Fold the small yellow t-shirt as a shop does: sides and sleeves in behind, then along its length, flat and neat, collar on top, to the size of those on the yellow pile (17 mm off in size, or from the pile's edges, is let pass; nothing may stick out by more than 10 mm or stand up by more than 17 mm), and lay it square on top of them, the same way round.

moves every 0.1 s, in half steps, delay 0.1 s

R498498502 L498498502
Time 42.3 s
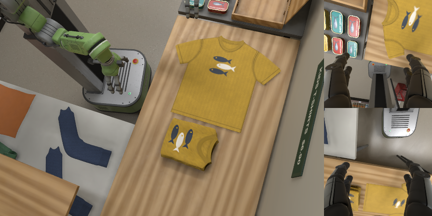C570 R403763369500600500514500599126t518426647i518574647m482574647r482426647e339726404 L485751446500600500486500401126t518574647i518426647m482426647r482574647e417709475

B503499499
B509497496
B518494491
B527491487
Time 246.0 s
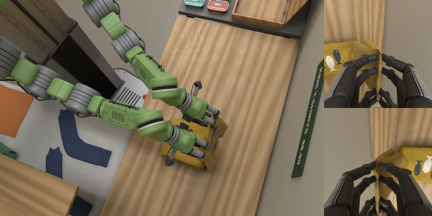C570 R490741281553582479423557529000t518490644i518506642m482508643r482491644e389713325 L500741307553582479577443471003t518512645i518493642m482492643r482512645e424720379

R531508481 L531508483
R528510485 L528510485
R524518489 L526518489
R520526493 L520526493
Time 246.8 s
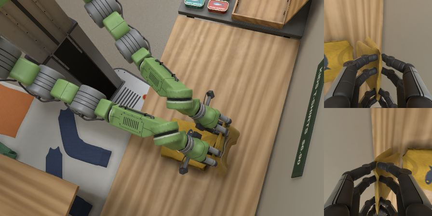C570 R495752278553582479423557529000t518490644i518506642m482508643r482491644e392712323 L505752305553582479577443471003t518512645i518493642m482492643r482512645e427719378

R460516515 L461516517
R458514515 L458514515
R460514515 L458514513500498500500
R462516513 L462516515
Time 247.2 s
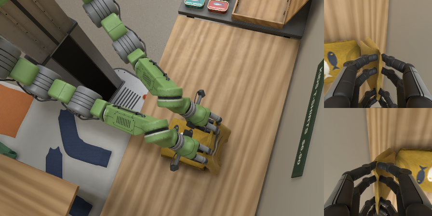C570 R486755281554582479424558529000t518490644i518506642m482508643r482491644e385720326 L496755308554582479577442471003t518512645i518493642m482492643r482512645e421726381

R462516513 L462516515
R462516515500498498500 L462518515500500498500
R466516515500498496500 L466516515500500496500
R470516513498500496500 L470514513498500496500
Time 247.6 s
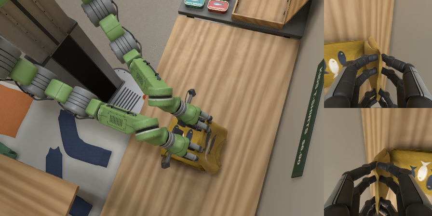C570 R480759283555581479424559529000t518490644i518506642m482508643r482491644e377727329 L490759310555581479576441471003t518512645i518493642m482492643r482512645e416732385

R476512511 L476512509
R482508509500500498500 L482510509500500498500
hold
hold
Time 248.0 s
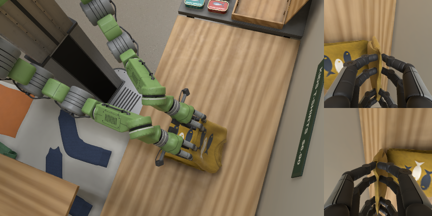C570 R476761285556580479425560528000t518490644i518506642m482508643r482491644e373731331 L486761311556580479575440471003t518512645i518493642m482492643r482512645e413736387

hold
hold
R496498502
hold
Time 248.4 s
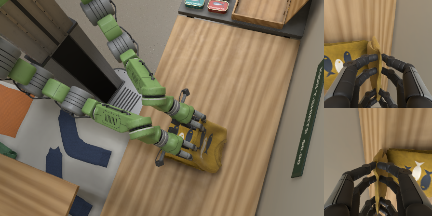C570 R476761285556580479425560528000t518490644i518506642m482508643r482491644e373731331 L486761311556580479575440471003t518512645i518493642m482492643r482512645e413736387

R498498502
L496498504
hold
L498498502
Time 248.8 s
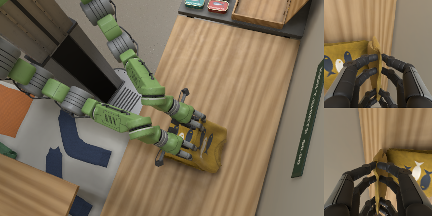C570 R476761285556580479425560528000t518490644i518506642m482508643r482491644e374731331 L486761311556580479575440471003t518512645i518493642m482492643r482512645e413736388

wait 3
R494502504 L494500504
R488504504 L488504506
R482508507498500498500 L482510507498500498500
R476512509 L478512509
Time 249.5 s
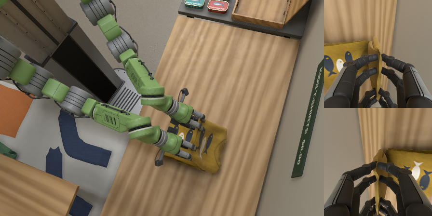C570 R474762285557580478425560528000t518490644i518506642m482508643r482491644e371732332 L484762312556580478574440472003t518512645i518493642m482492643r482512645e411737389

R472516511 L474516511
R472518511500500498500 L472518511500500498500
R472522509 L472520511
R474522509498500498500 L472520511500498498500
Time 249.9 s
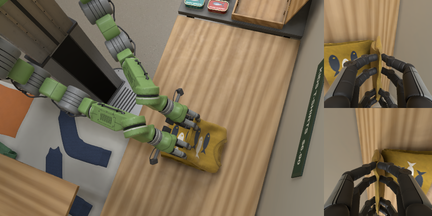C570 R469766287557579478426561528000t518490644i518506642m482508643r482491644e366737334 L479766314557579478574439472003t518512645i518493642m482492643r482512645e407741392

R474520509498500496500 L472520511498498496500
R472522511 L474522511
R474522511500500498500 L474522511r500462475
R476522511500500498500 L476522509498500498500
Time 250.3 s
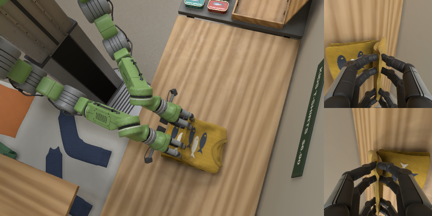C570 R464771289559578478427563527000t518490644i518506642m482508643r482491644e359741337 L474770315559578478573437473003t518512645i518493642m482492643r482512645e403745396

R476522511498500496500 L476524511498500496500
R476524511498500496500 L476524511
R476526509498500496500 L476526511500500496500
R476526509498500496500 L476526509498500496500
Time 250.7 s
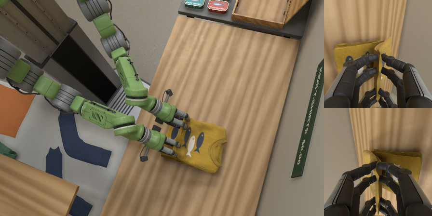C570 R459776290561576477429565527000t518490644i518506642m482508643r482491644e353744340 L469776317560576477572435473003t518512645i518493642m482493643r482512645e399748400

R476526511498500496500 L476526509498500496500
R476524511500500496500 L476524509498500496500
R476524509500500496500 L476524511498500496500
R476524509498500496500 L476524511498500496500
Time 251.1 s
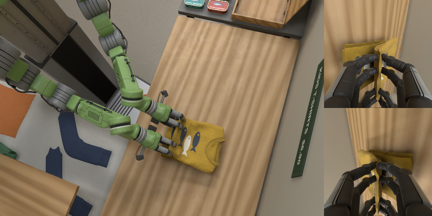C570 R454782292563574476431567526000t518490644i518506642m482508643r482491644e347747343 L464782319563574476569433474003t518512645i518493642m482493643r482512645e396751405

R478522509498500496500 L478522511498500496500
R480520509 L482518509
R484514507498500498500 L484516507500500498500
R488512504498500498500 L490510504
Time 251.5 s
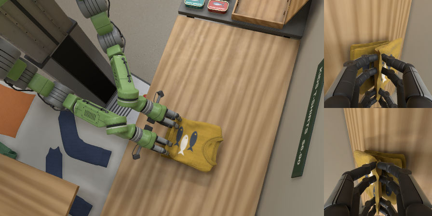C570 R449787293564573475432569525000t518490644i518506642m482508643r482490644e342749345 L459787320564572475568431474003t518512645i518493642m482493643r482513645e394752408

L494506504
hold
hold
hold
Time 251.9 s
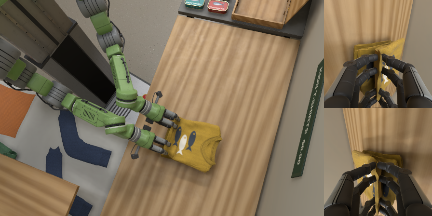C570 R449788294565572475433569525000t518490644i518506642m482508643r482490644e341749346 L459788321565572475568431474003t518512645i518493642m482493643r482513645e393753408

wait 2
R496500504 L498500502
R496502504 L496500502
R494504504 L492502504
R492504504502500502500 L490504506500500502500
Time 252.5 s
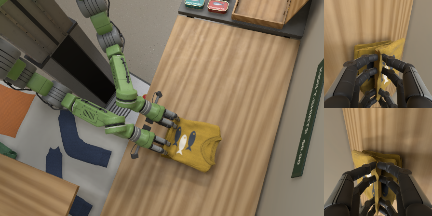C570 R448788294565572475433569525000t518490644i518506642m482508643r482490644e340750346 L458788321565572475568431474003t518512645i518493642m482493643r482513645e393753409

R488504504 L490506506
R488504504500500502500 L490506504500500502500
R490506506500500502500 L490506504500500502500
R492506506500500502500 L490506504500500502500
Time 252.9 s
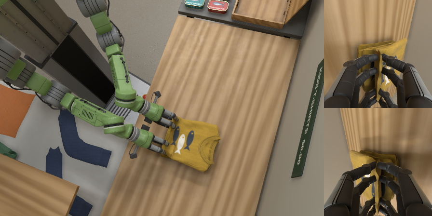C570 R446790295563573476431568526000t518490644i518506642m482508643r482490644e339750347 L456790322563574476569432474003t518512645i518493642m482493643r482513645e392753409

R492504504500500502500 L492504504500500502500
R494502502 L494502504
R496500502
hold
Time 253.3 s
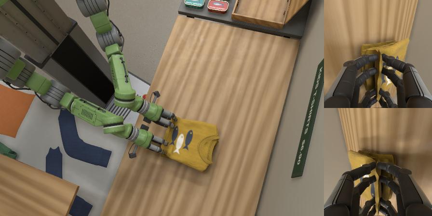C570 R445791295563574476431567526000t518490644i518506642m482508643r482490644e338750347 L455791322563574476569433474003t518512645i518493642m482493643r482513645e392753410

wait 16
R498500502t500524486i500469480m500467479r500535478
Rt500523487i500471481m500469480r500533479
Rt500521489i500474484m500472483r500530482 L498500502t500475486i500529482m500530481r500464477
Rt500516492i500480489m500478488r500524487 Lt500479489i500525486m500525485r500469482
R498500502t500514494i500483492m500481491r500521490 Lt500480490i500523488m500523487r500471484
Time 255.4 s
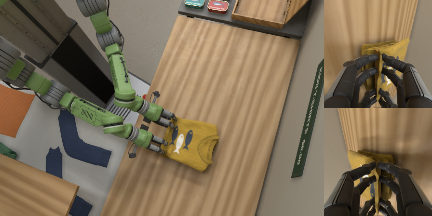C570 R445791295563574476431567526000t518490645i518506643m482508643r482490644e338750347 L455791322563574476569433474003t518512645i518493642m482493643r482513645e392753410

Rt500511496i500488495m500486494r500516493 L496498502t500484493i500517492m500518491r500476488
R496498502t500502499i500500501m500498499r500504498 Lt500495498i500503500m500503499r500491497
R496498502t500493501i500511503m500509502r500493501 Lt500504501i500491504m500491503r500503501
Rt500495502m500507503r500494502 L498500504t500505501i500489504m500490503r500505501
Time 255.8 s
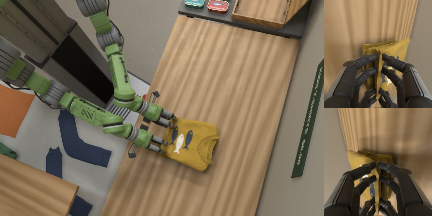C570 R445791295563574476431567526003t518489645i518508644m482510645r482489645e338750347 L455791322563574476569433474007t518514646i518490644m482489644r482513646e392753410

R498498502t500490502i500515503m500513502r500488502 L496500504t500508501i500486503m500487503r500509501
R496498504t500496500i500506501m500505501r500495501 L496498502t500504501i500493502m500494502r500505501
R496498504t500493500i500507501m500507500r500493500 L496498502t500505500i500494500m500494500r500506500
R494496504t500498500i500501500m500501500r500499500 L494498504t500502500i500499500m500499500r500502500
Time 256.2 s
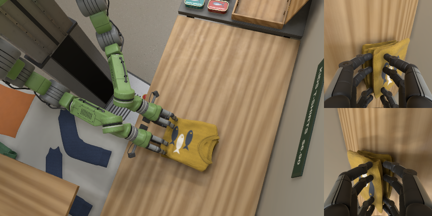C570 R444791295563574476431567526026t518479647i518521647m482521647r482479646e337750348 L454791322563574476569433474027t518522647i518478647m482478647r482521647e392753410

R494496504t500494500i500506500m500505500r500494500 L492496504t500505500i500496500m500496500r500505500
R492496504t500498500i500502500m500502500r500498500 L492496504t500502500i500498500m500498500r500502500
R488496506502500502500t500495500i500505500m500505500r500495500 L490496506502500502500t500504500i500495500m500496500r500505500
R484494507502500504500t500499500i500502500m500502500r500498500 L486494506t500501500i500498500m500498500r500502500
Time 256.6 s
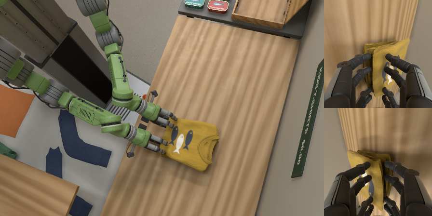C570 R442790296562574476430567526033t518475647i518524647m482524647r482476647e336750348 L452790323562575476570433474033t518525647i518476647m482476647r482524647e391754411

R480490507502500506500t500497500i500504500m500504500r500497500 L480490509502500504500t500503500i500497500m500497500r500503500
R478486509502500508500i500502500m500502500 L476486509502500508500
R480484509502500508500t500498500i500502500m500502500r500498500 L478482509502500508500t500502500i500498500m500498500r500502500
R484480509502500506500i500502500m500502500r500498500 L484482507502500508500
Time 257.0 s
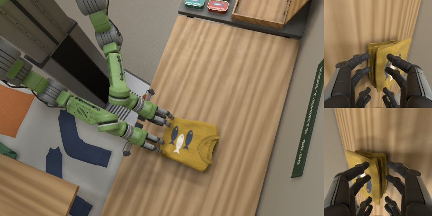C570 R438788297559578478427563528039t518472647i518527647m482527647r482473647e335749349 L448788324559578477573437473039t518528647i518473647m482473647r482527647e391753412

R488478506502500506500t500499500 L488478506502500508500t500501500m500499500r500501500
R490476504502500506500t500499500 L492476504502500506500t500501500i500499500m500499500r500501500
R494474504502500506500 L494476504502500506500
R496474502502500506500 L496474502502500504500
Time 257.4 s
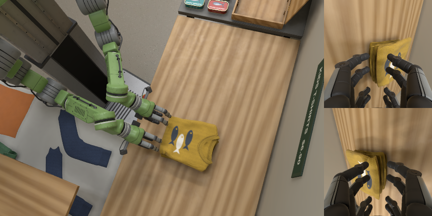C570 R436783298555581479425559529041t518471647i518529647m482529647r482472647e335748349 L446783325555581478576441471041t518529647i518472647m482472647r482528647e391752410

R498478502 L498478504502500504500
R498484502500500502500 L498482502
R498490502
R500496502
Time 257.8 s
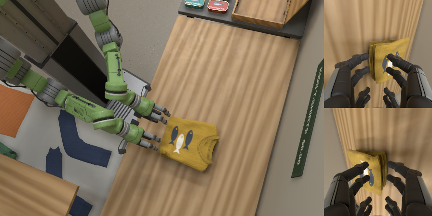C570 R436780298554582479423558529041t518471647i518529647m482529647r482472647e337747348 L446780325553582479577443471041t518529647i518472647m482472647r482528647e392751409

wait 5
L500500502
hold
hold
hold
R502490500t500499500i500501500m500501500r500498500 L504490502500498500500t500501500i500498500m500498500r500502500
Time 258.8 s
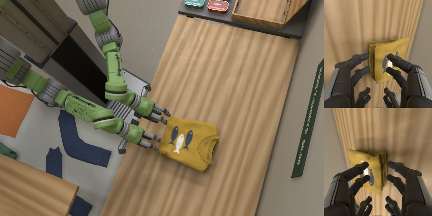C570 R436780298554582479423558529041t518471647i518529647m482529647r482472647e337746348 L446780325553582479577443471041t518529647i518472647m482472647r482528647e392751409

R508480498500498502500t500498500i500502500m500502500r500497500 L508480504t500502500
R516470495502498502500t500497500i500503500m500503500r500497500 L516472503500498502500t500503500i500497500m500496500r500503500
R522466493502498502500 L524466503502498504500t500502500m500498500
R528462489500498504500t500496500i500504500m500504500r500496500 L532462503t500504500i500496500m500496500r500504500
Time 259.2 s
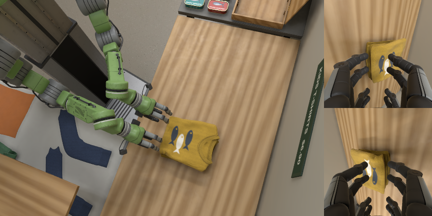C570 R439775297553583481423556528046t518469647i518531647m482531647r482469647e341745345 L449775326552583481578444472046t518531647i518469647m482469647r482531647e394750406

R534462487500498504500t500498500i500502500m500502500r500498500 L536462499500498502500t500502500i500498500m500498500r500502500
R540466485502498504500t500495500i500505500m500505500r500495500 L542468499502498504500t500505500i500495500m500495500r500505500
R541472481t500498500i500503500m500503500r500498500 L546472497502498504500t500502500i500498500m500498500r500502500
R547474478502500504500t500494500i500506500m500506500r500494500 L552474492500500504500t500506500i500494500m500494500r500506500
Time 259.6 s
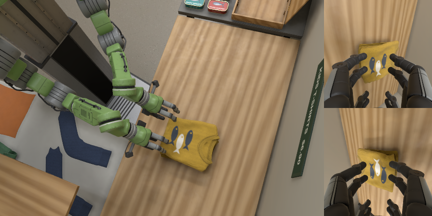C570 R447768293551584482420554528055t518464647i518535647m482535647r482465647e352740340 L458768325550584482580446472054t518535647i518465647m482465647r482535647e399746401

R553476476502500504500t500498500i500502500m500502500r500497500 L558476492500500504500t500502500i500498500m500498500r500502500
R557478472500500504500t500494500i500506500m500506500r500494500 L564478490502500504500t500506500i500493500m500493500r500507500
R557482470500500504500t500498500i500503500m500503500r500497500 L566482490502500504500t500502500i500497500m500498500r500503500
R557484470t500494500i500506500m500507500r500494500 L566486490t500506500i500493500m500493500r500507500
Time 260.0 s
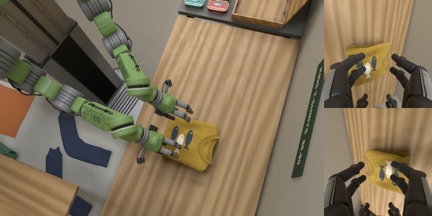C570 R461763286547586483418550529065t518459647i518540647m482540647r482460647e365733333 L474763322547587483582450471065t518541647i518460647m482460647r482540647e407740394

R557488472500500502500t500498500i500503500m500503500r500497500 L564490492t500502500i500498500m500498500r500502500
R555496472t500494500i500506500m500506500r500494500 L562496492500500500500t500506500i500494500m500493500r500506500
R551502472t500498500i500503500m500502500r500497500 L560502492t500503500i500497500m500497500r500503500
R545510475t500495500i500506500m500506500r500494500 L554508492t500506500i500494500m500494500r500506500
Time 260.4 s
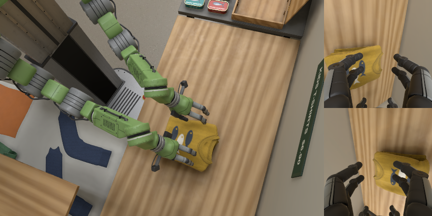C570 R474763280546587484418549529075t518454647i518545647m482545647r482455647e377726327 L488764320547587484582451471075t518546647i518455647m482455647r482545647e415735390

R539512477t500497500i500503500m500503500r500497500 L546512495t500503500i500497500m500497500r500503500
R529512481t500496500i500504500m500504500r500496500 L534512497t500504500i500496500m500496500r500504500
R520508487 L524508499
R508504496 L512502502
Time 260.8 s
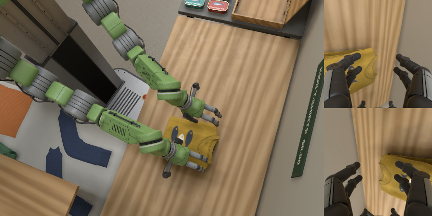C570 R480766276546587484418549529082t518451647i518549647m482549647r482451647e383722323 L495766319547587484582450471083t518550647i518451647m482451647r482549647e419733388

hold
hold
R498498502
L498498500
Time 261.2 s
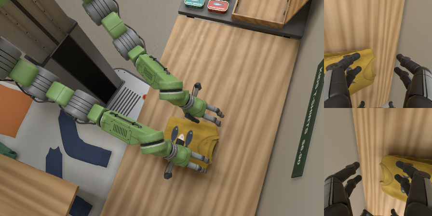C570 R480766276547587483418550529083t518450647i518550647m482549647r482450647e383722323 L495766319547587483582450471084t518550647i518450647m482450647r482550647e420733388

hold
R494500504r500501500 L494498502t500499500
R486498510 L484498503
R477498517500500502500t500503500i500499500m500499500 L472498503500500502500t500498500
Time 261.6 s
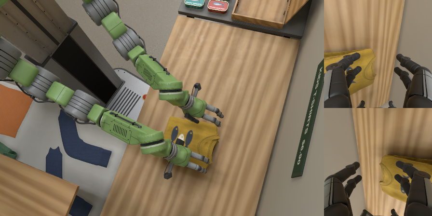C570 R479766277547587483418550529083t518450647i518550647m482549647r482451647e382723324 L494766319547587483582450471083t518550647i518450647m482450647r482550647e419733388

R469498521502500504500t500507500i500493500m500493500r500507500 L460500503502500504500t500493500i500507500m500507500r500492500
R461500523502500504500t500502500i500499500m500499500r500502500 L454500503502500504500t500498500i500500499m500501500r500499500
R457502525502500504500t500501500i500496500m500496500r500504500 L450502504502500506500t500498500i500503500m500504500r500497500
R457504527502500506500t500510499i500484498m500484498r500516498 L448504506502500506500t500499500i500504500m500504500r500497500
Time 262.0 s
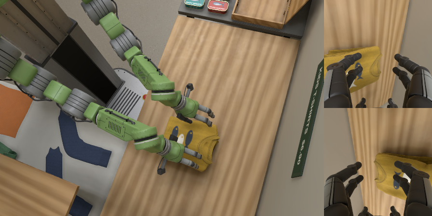C570 R470767282544588484417547529075t518454647i518545647m482545647r482455647e376727327 L483767319544589484584454471077t518546647i518453647m482454647r482546647e415735389

R457504525502500508500t500499500i500499500m500499500r500502500 L448504506502500506500
R457504525502500508500t500502500i500498500m500498500r500502500 L450506506502500508500t500498500m500504500r500496500
R459506525502500506500t500501500 L452504506502500508500t500497500i500504500m500503500r500496500
R461508525502500506500t500505500i500497500m500497500r500502500 L452508508502500508500t500496500i500505500m500505500r500495500
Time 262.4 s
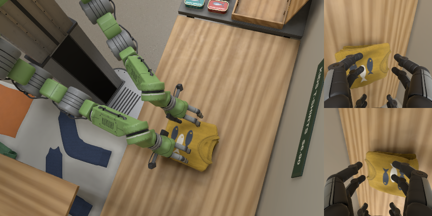C570 R462768286540590485415543530067t518458647i518541647m482541647r482460647e370730331 L474768320540591486585458470070t518544647i518458647m482458647r482542647e411737391

R459510525502500508500t500501500i500498500m500498500 L452508508502500508500t500496500
R457512525504500510500t500508499i500486498m500486498r500515498 L450514508502500508500t500495500i500505500m500505500r500495500
R457518525504500510500t500502500i500498500m500498500r500502500 L450518510504500508500t500495500
R457522523504498510500t500505500i500497500m500497500r500503500 L452522512504500508500t500495500i500505500m500505500r500495500
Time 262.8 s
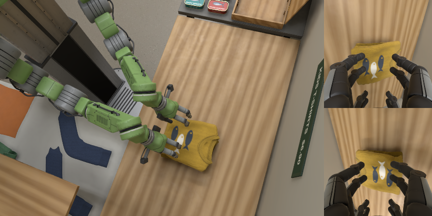C570 R453771292535593488412537531052t518465646i518533646m482532646r482469646e365733334 L463771321535593488588463469058t518538647i518463647m482463647r482537647e407740393

R459526523502500510500t500506499i500493499m500493499r500507499 L454526509502500510500t500498499i500504499m500504499r500497499
R465530521502500508500t500513498i500481496m500481496r500519496 L460530509502500510500t500489498i500517497m500517497r500484497
R471534517502500508500t500503500i500498500m500498500r500501500 L468534509502500508500t500498500i500502500m500503500r500498500
R478538511502500508500t500503500i500497500m500497500r500502500 L478538507502500506500t500496500i500501500m500501500r500498500
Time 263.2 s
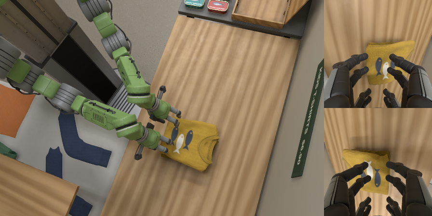C570 R445778296529595489410531531033t518473645i518522644m482522644r482478644e360736337 L454778323529595489590469469040t518530646i518474646m482474646r482527646e403742395

R488544506502500506500t500497501i500507502m500507502r500492502 L486544504502500506500t500500501r500503501
R492548504502500504500t500499501 L492548504t500499500i500502500m500502500r500498500
R496546502 L498546502500500502500t500496500i500508499m500508499r500492499
R498540502r500499501 L498540502t500499500i500500501m500500501r500500501
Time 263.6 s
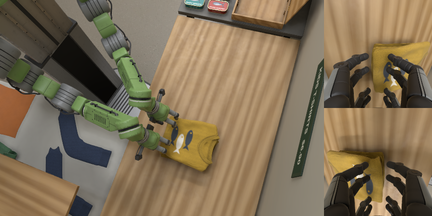C570 R443788296526596491409527532041t518471647i518529646m482528646r482471646e359738337 L452788323526596491591473468040t518529646i518473646m482473646r482527646e403745397

R498528502 L498528502i500498500m500498500r500502500
R498516502 L498516502
Li500498500m500498500r500502500
hold
